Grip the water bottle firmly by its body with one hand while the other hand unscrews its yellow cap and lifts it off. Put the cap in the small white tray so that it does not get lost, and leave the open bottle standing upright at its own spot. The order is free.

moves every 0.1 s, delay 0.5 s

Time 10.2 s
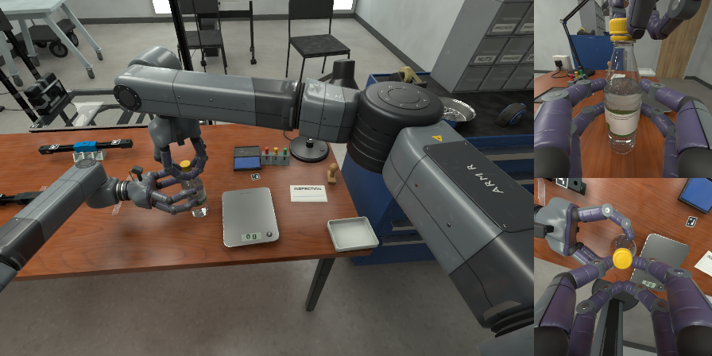C546 R446619372500600499587500549023t523479675i522521675m478506674r478494674e544553326 L443644378599508512512500401049t523534675i522466674m478465675r478536675e377602269

hold
R498498503500500501500t501518491i500475486m500460474r500540474
hold
Rt501493505i500511507m500503502r500497502
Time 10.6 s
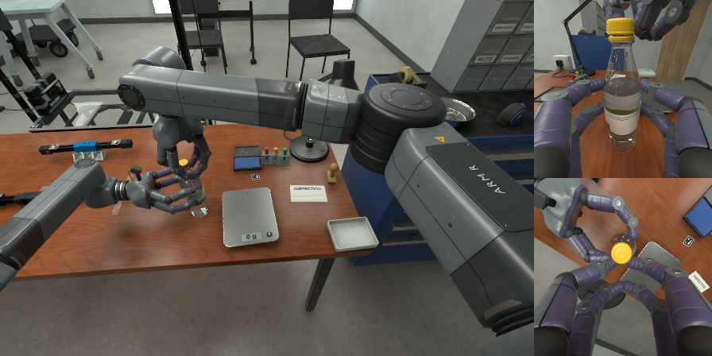C546 R448619373500600499570500571002t521488672i522508671m478506674r478494674e545554327 L442644379599508512512499401048t523532674i522465674m478464675r478535675e378602269

Rt501485504i500521506m500519501r500481501
Rt501478503i500528505m500526501r500474501
Rt500478501i500528502
Ri500519500
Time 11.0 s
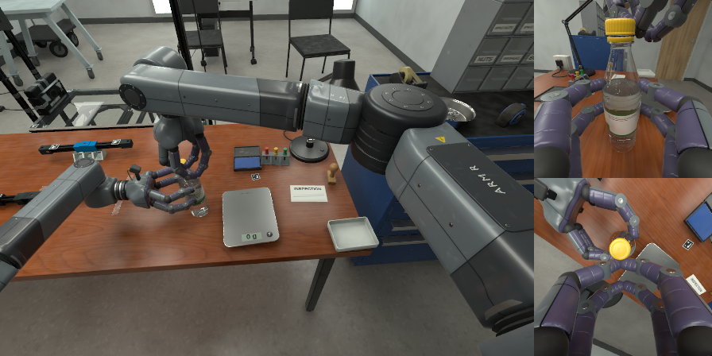C546 R448619373500600499569501572000t522491671i522504670m478506675r478494675e545554327 L441644379599507512512498401048t523531674i522464674m478464675r478535675e378602269

Rt500497500i500505500
Rt500503501i500498501
R500500500500504500500
R499500500500510500500t500502500i500497500
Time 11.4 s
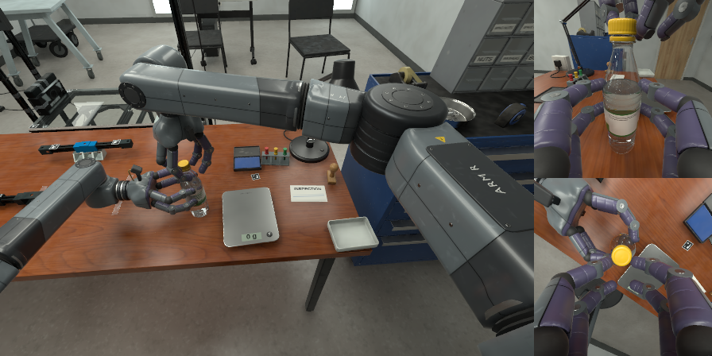C546 R447619374499600499569501572035t522472676i522526676m478525676r478475676e545554327 L443644378599508511511499401048t523532675i522465675m478464675r478535675e378602269

R497501499500517500500e497498500
R496501498500524500500
R495500498500528500500
R495500498500529500500
